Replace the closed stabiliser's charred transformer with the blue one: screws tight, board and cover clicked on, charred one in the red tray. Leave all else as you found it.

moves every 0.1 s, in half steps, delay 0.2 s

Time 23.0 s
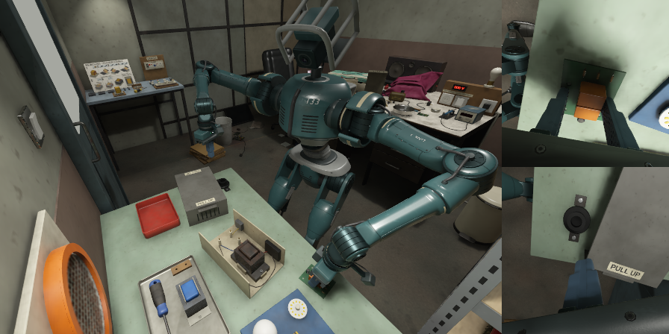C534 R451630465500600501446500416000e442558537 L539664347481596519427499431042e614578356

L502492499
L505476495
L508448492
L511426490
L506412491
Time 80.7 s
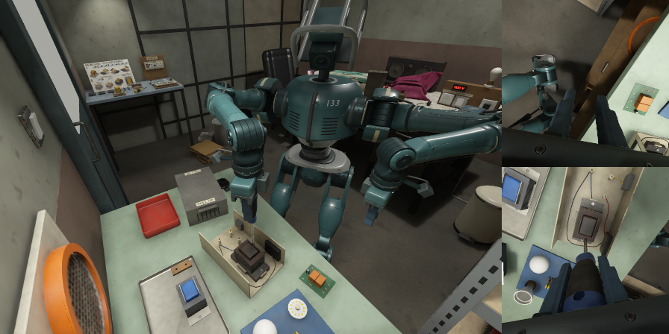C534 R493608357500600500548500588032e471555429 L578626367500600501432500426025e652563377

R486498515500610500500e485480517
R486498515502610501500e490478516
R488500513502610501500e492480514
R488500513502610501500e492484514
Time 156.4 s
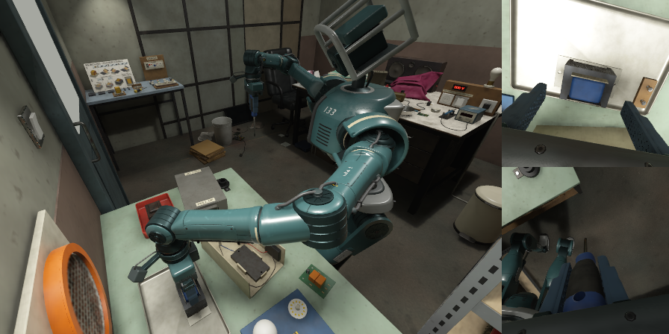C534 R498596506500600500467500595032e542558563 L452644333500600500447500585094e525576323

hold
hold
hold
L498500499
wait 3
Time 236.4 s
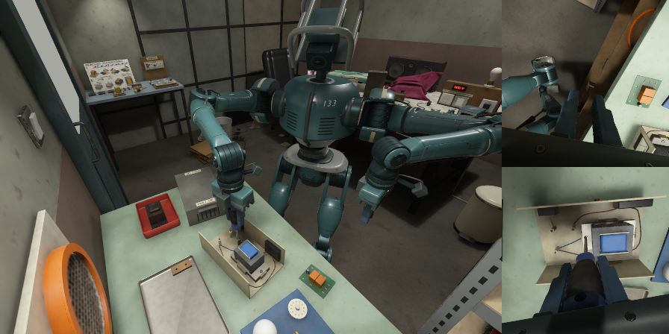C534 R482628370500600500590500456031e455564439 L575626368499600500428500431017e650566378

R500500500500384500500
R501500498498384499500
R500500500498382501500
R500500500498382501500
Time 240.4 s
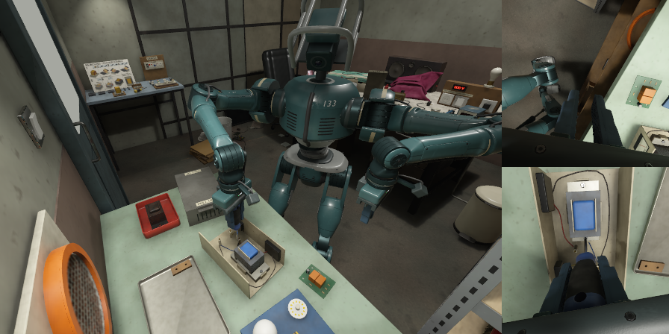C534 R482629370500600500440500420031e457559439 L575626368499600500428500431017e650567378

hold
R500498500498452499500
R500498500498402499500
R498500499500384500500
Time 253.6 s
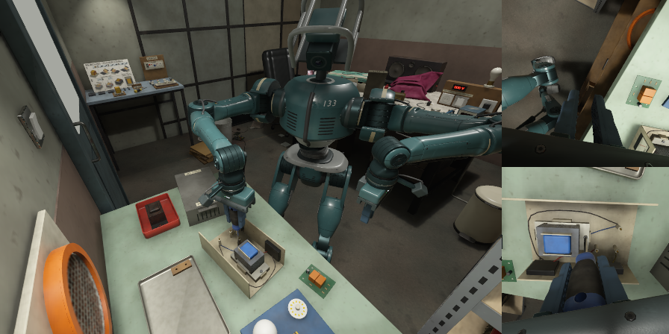C534 R482630369500600500421500562031e453573439 L575626368499600500428500431017e650566378

R500510500502608501500
R500510500500610500500
R500510500501612498500
R498510499501610498500
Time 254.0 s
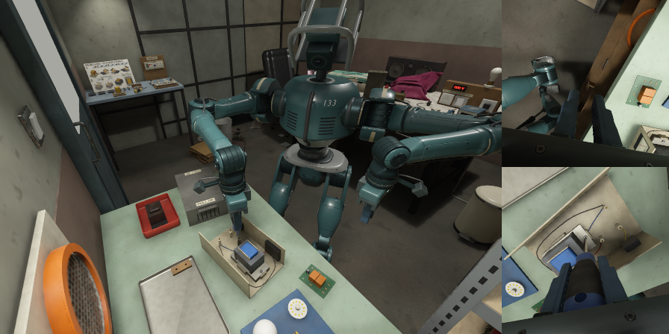C534 R482630369499600500489500599031e454571438 L575626368499600500428500431017e650566377

R500510500501610498500
R500510500502610499500
R500510500502608499500
R500510500501608498500
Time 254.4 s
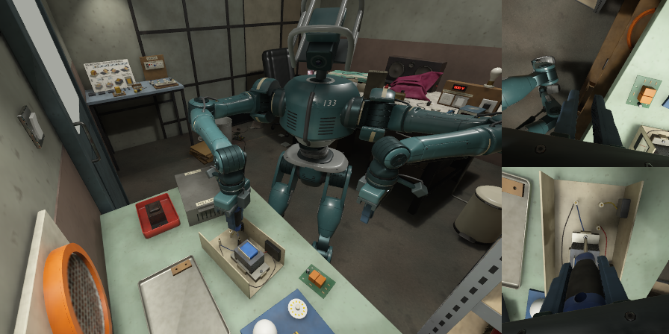C534 R482630369500600500565500576031e454570438 L575626368499600500428500431017e650566377

R499510502501608498500e499490502
R499510502501610498500e499490502
R500510500502612499500
R500510500502610499500
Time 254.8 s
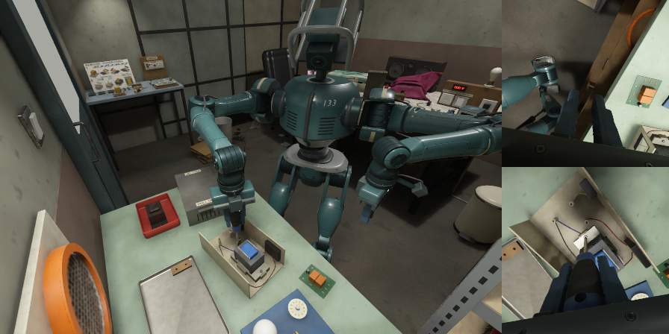C534 R482630369500600500600500507031e454568439 L575626368499600500428500431017e650566377

R500510500501606498500
R499510502500580500500
R499500498500468500500
R499500498
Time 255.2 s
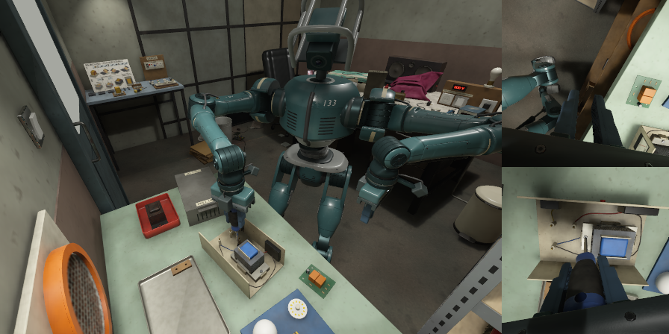C534 R482630369500600500581500441031e454567439 L575626368499600500428500431017e650566378

hold
hold
hold
R500504500500534500500
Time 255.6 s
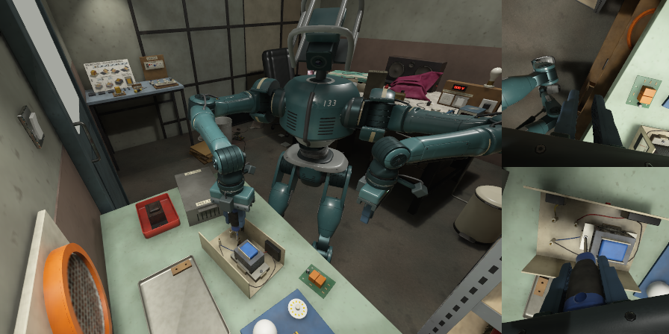C534 R482630369500600500593500463031e454568438 L575626368499600500428500431017e650566378

R500506500500568500500
R500508500500584500500
R500508500500580500500
R500508500500552500500
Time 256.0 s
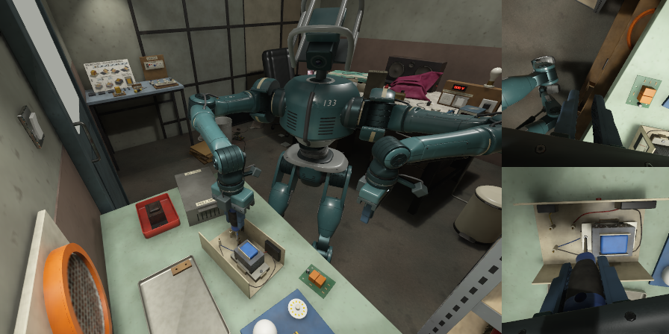C534 R482630369500600500572500431031e454567438 L575626368499600500428500431017e650566378

hold
hold
R498508499500504500500
R498508499500508500500
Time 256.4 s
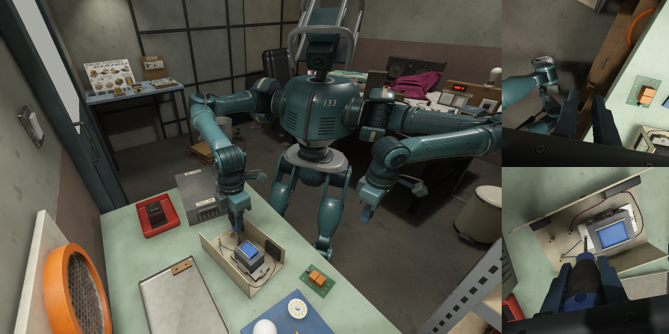C534 R482630369500600500556500417031e454567438 L575626368499600500428500431017e650566378

R498508499500522500500
R500508500500534500500
R500508500500528500500
hold
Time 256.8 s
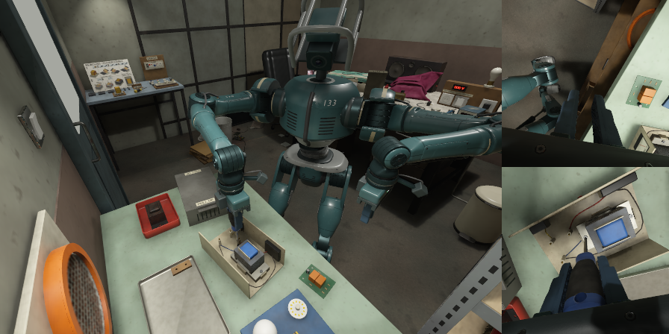C534 R482630369500600500545500411031e454566439 L575626368499600500428500431017e650566378

hold
R498506499500498500500
R498502499500492500500
R500494500500492500500
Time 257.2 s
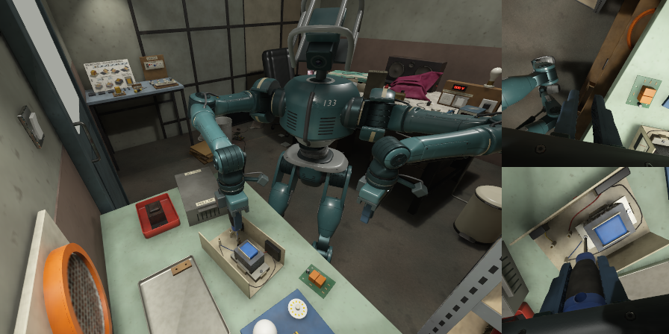C534 R482630369500600500542500409031e454566438 L575626368499600500428500431017e650566378

R500480500500494500500
R500446500
R500418500
R500416500
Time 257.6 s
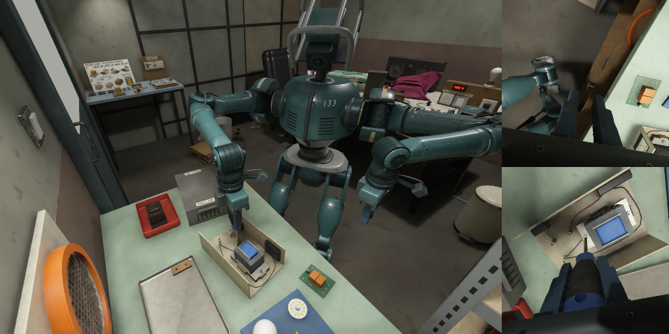C534 R482625369500600500546500411031e455564439 L575626368499600500428500431017e650566378

R500432500
R502454501
R502474501
R500488500
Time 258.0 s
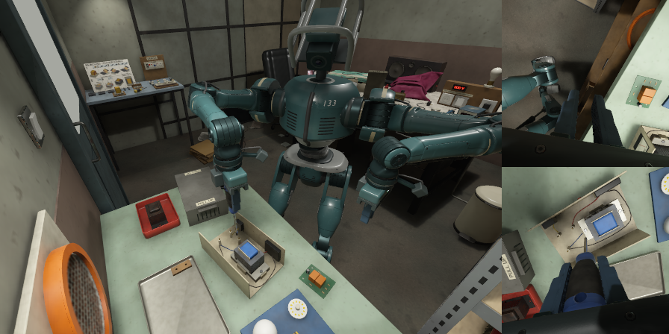C534 R482610369500600500546500411031e456558440 L575626368499600500428500431017e650566378

hold
R500500500
hold
R500500500500498500500
R500500500 B500500496
B500500490
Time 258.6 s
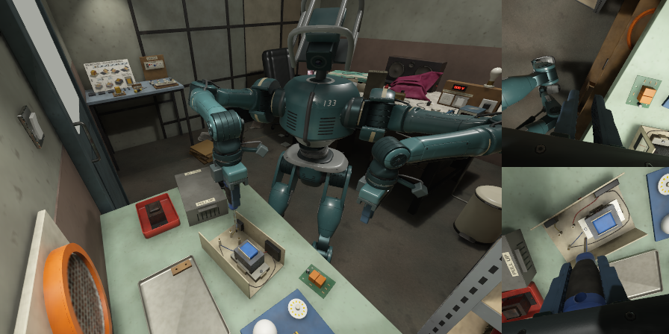C534 R482608369500600500546500411031e456557440 L575626368499600500428500431017e650566378

B500500482
B500500475
B500500468
B501500461
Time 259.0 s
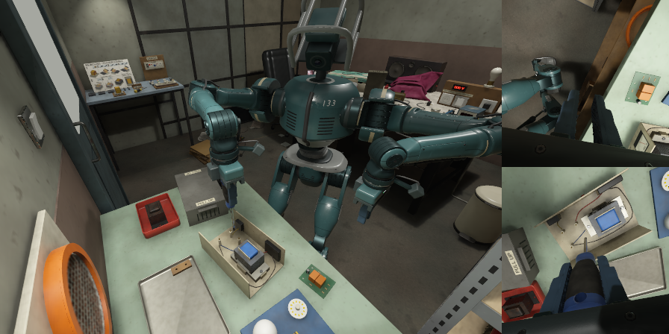C534 R477608372500600500543500410031e455557445 L571626368499600500425500434017e645566373

B501500454
B500500448
B500500443
B500500437
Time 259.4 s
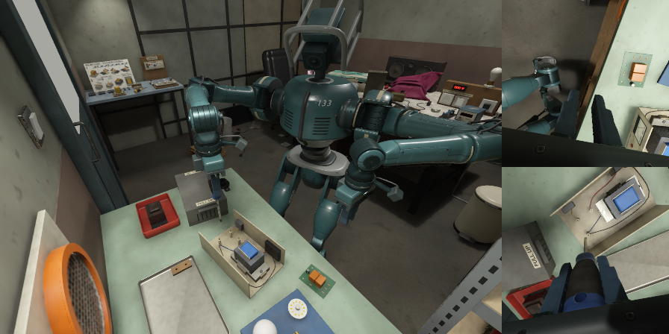C534 R465608384500600500531500405031e451557460 L557626367499600500417500444017e630566363

B501500433
B501500429
B501500424
B500500423
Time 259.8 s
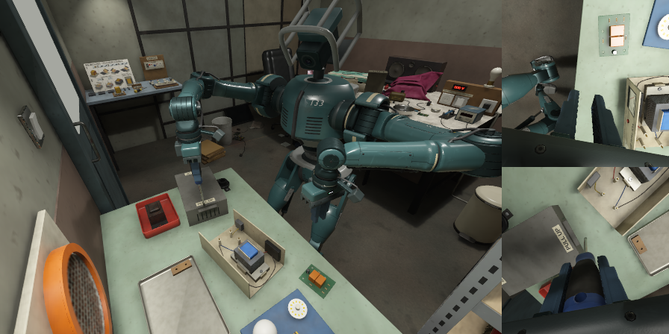C534 R448608404500600500512500401031e449557483 L535626370500600501408500461017e605566352

B500500419
B501500418
B501500417
B501500417
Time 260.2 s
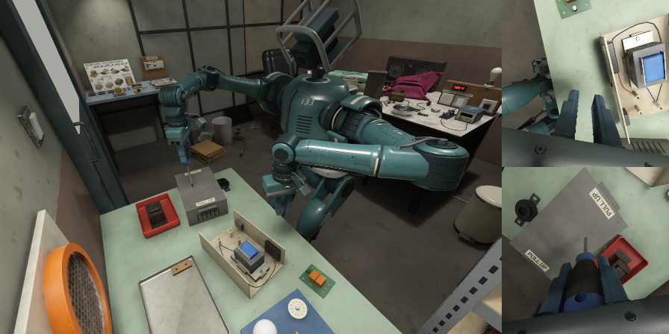C534 R434608434500600500488500401031e453557510 L510626380500600501401500484017e573566345

B500500416
B500500417
B500500420
B501501422
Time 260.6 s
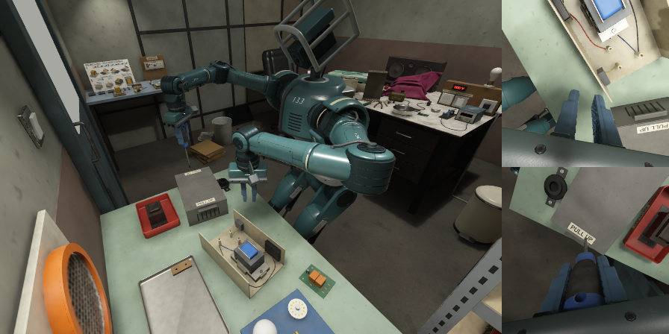C534 R426608468500600500464500407031e465557536 L487626396500600501400500509017e539566347

B501501424
B501500427
B501500432
B500500437
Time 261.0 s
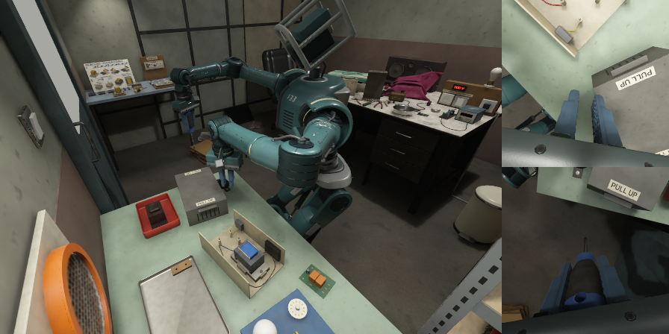C534 R427608499500600500443500418031e480557557 L470626416500600501405500532017e509566355

B500500442
B500500447
B501500453
B501500460
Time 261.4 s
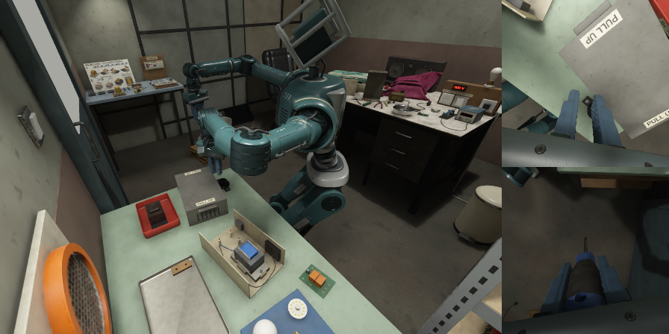C534 R434608524500600500429500430031e496557570 L460626434500600501413500549017e488566367

B500500466
B500500473
B500500481
B500500488
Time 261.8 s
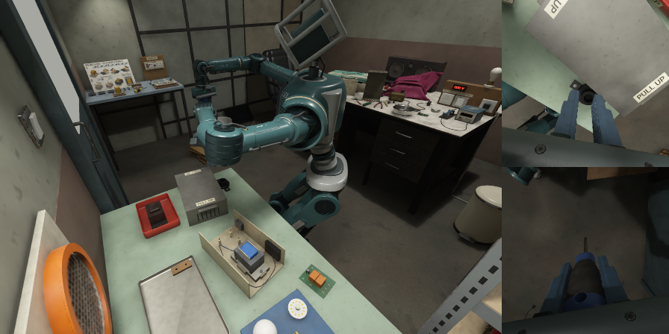C534 R440608539500600500421500439031e506557577 L455626447500600501419500559017e477566375

hold
B496503499
B489509500
B481516500
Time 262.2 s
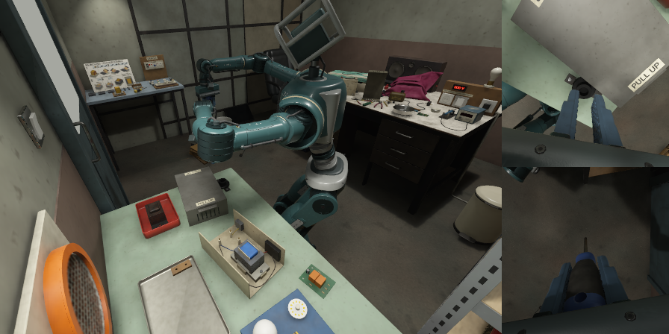C534 R442608543500600500419500441031e508557577 L454626450500600501421500561017e475566376

B474523500
B469528499
B465531499
B462533499
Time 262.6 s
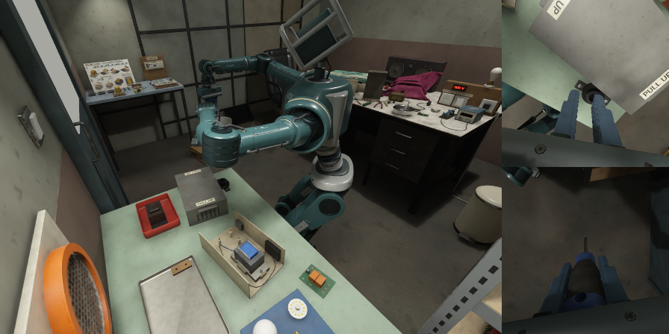C534 R447608533500600500419500441031e515557565 L460626440500600501421500561017e481566364

B460534500
B460534500
B462532500
B466530499
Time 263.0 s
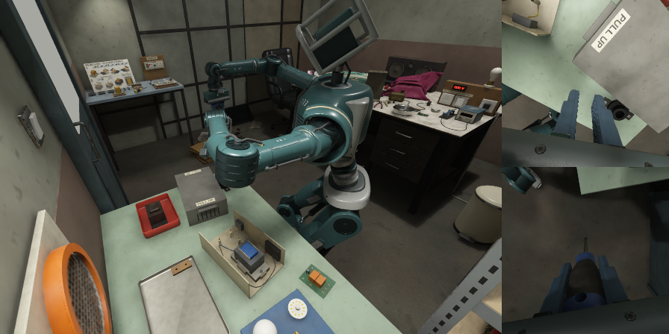C534 R459608513500600500419500441031e526557546 L471626420500600501421500562017e492566345

B471525499
B477520499
B484514500
B492507500
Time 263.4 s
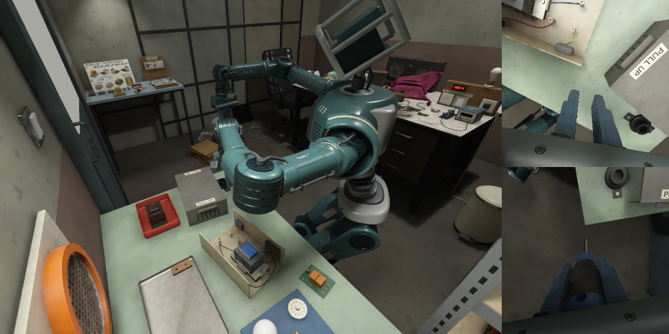C534 R468608497500600500419500441031e535557531 L480626404500600501421500562017e501566330

hold
hold
R509500490493510502500 L500492515507498498503 B500500500
R520496470484522504500 L505484528514494493512
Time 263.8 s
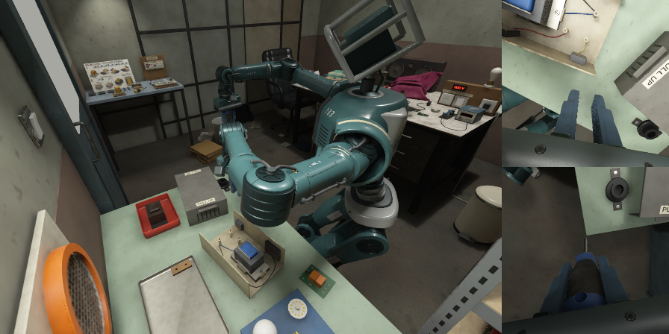C534 R470608494500600500419500441031e536557529 L482626401500600501421500562017e502566328

R533494451474536506500 L510470550525488490500
R543494439464548505500 L512458573537482485510
R549494430456556501500 L513450586542480480500
R552490427453556498500 L512446588545480477509
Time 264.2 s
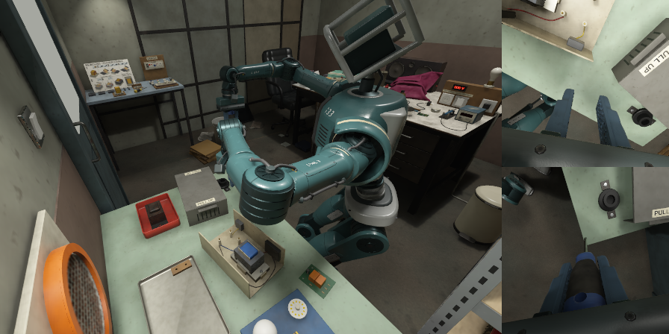C534 R475608486495599486409490460031e542558536 L484621409505599515417496556034e502566328

R553490425452554494500 L514444590546480475500
R550490428451552491500 L513444586543482476507
R546492435454546488500 L509450575539486477500e491502512
R539490444458538487500 L509460562530488481500
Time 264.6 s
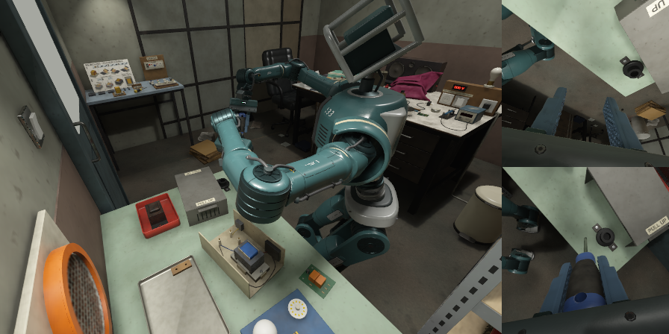C534 R486606470485589458401485505031e551562546 L487609428517586548409495542052e500567330

R530492458470528490500 L505472543520492487500
R519496476481516493500 L502484523513496491500
R507498487491506496500 L501492511507498496500
R501500496
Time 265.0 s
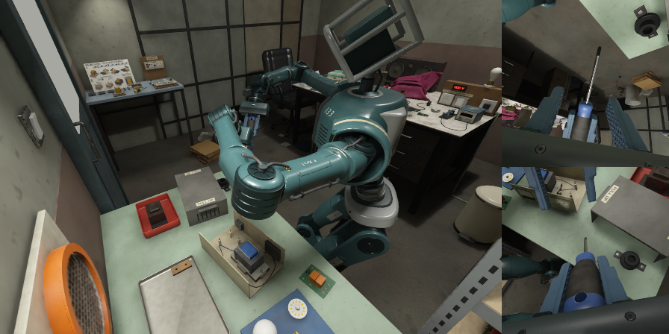C534 R494605459477577440405498533031e555565550 L488601440523572565406500534054e498568332

R500500500500500500500
hold
hold
hold
L501502498
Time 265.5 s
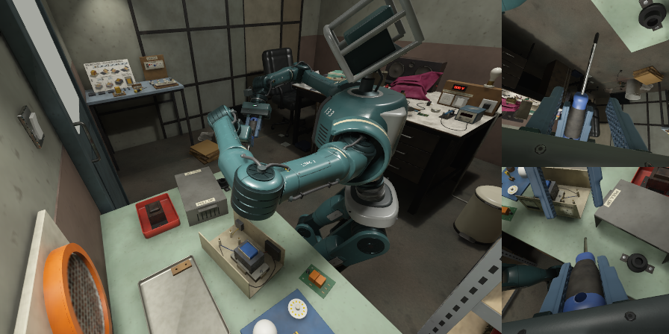C534 R495605458477575438406500534031e555565550 L488601441524571567406500534054e498568332

hold
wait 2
L503508505500500500492
L506516510500500500479
L507520514
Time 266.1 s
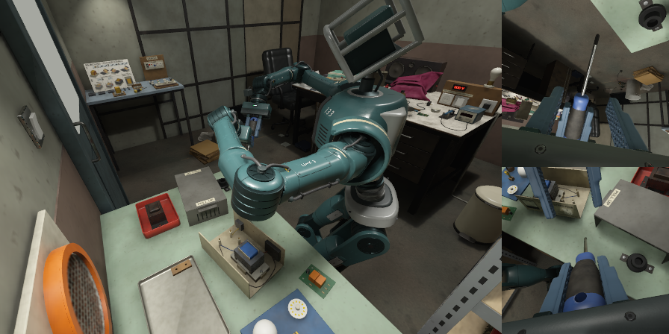C534 R495604458477575438406500534031e555565550 L489601441524571567406500534051e498568332

L506522516500500500481
L506524518
L508524519500500500495
L509526523
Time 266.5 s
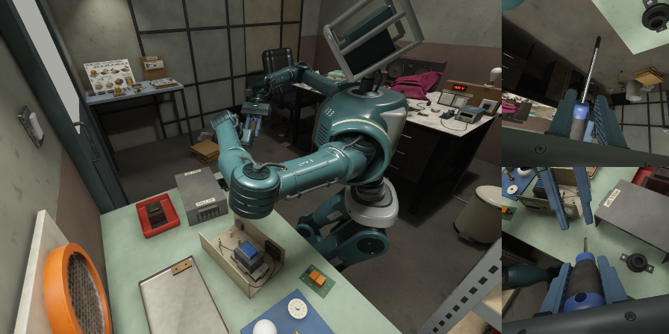C534 R495604458477576438406500534031e555565550 L490606444524571566406500534023e496569335

L508528525
L507524522
L506516516
L504508507
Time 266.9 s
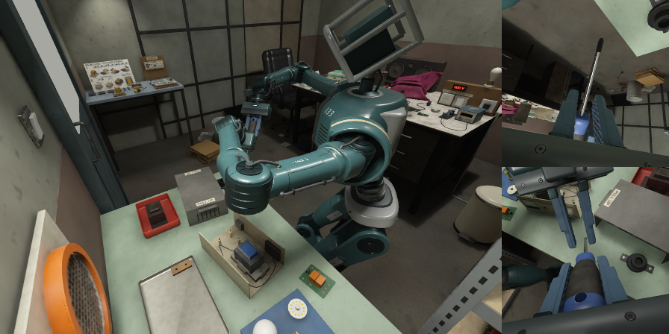C534 R494605458477576438406500534031e555565550 L492612449524571566406500534019e493570339

hold
hold
L500500500500500500480
hold
hold
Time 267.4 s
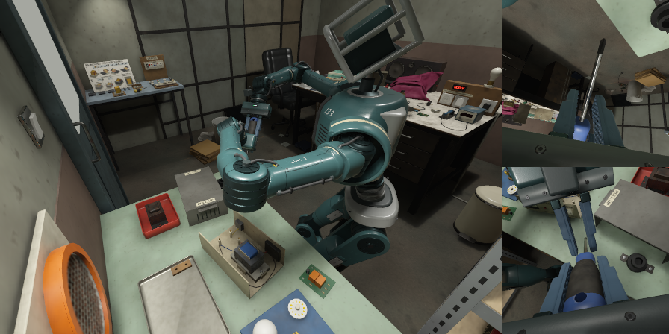C534 R495605458477576438406500534031e555565550 L492613450524571566406500534019e493570339

hold
hold
hold
R498500501499502502525
hold
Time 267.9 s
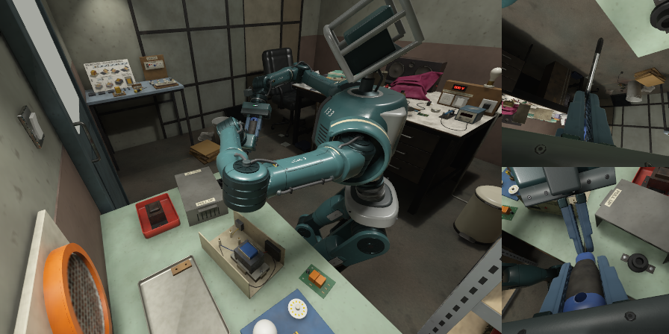C534 R495605458478575438406500534031e555565550 L492613450524571566406500534005e493570340

hold
hold
L498498499
hold
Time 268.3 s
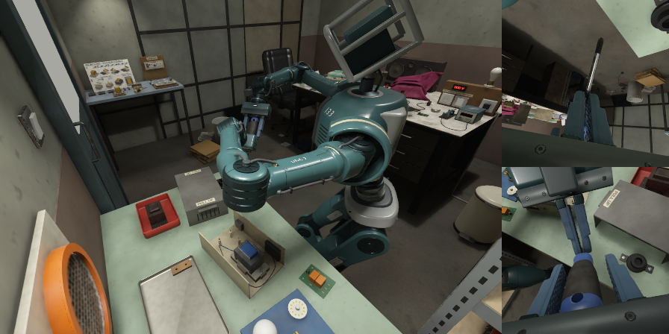C534 R494605458477575438406499534056e555565550 L492613450524571566406500534005e493570340

R503494505
R505482514
R511464528
R517446546
R522434557 L500500494500498500500
